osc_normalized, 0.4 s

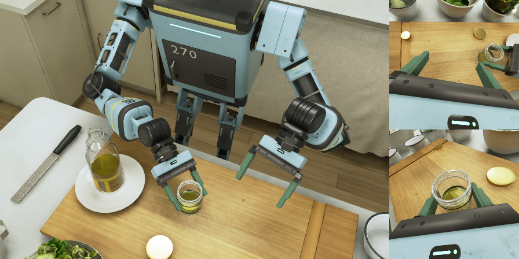R 559 176 1038, 49 75 -44, 83 -55 0, 71. L 514 342 1134, 71 -22 -66, -31 -95 -1, 110. Camera 1013 374 1910, -60 -25 -76, -40 92 1

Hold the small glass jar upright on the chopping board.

[0.023, 0.021, -0.080, -0.001, 0.001, -0.013, -0.12, 0.000, 0.000, 0.000, 0.000, 0.000, 0.000, -0.99]
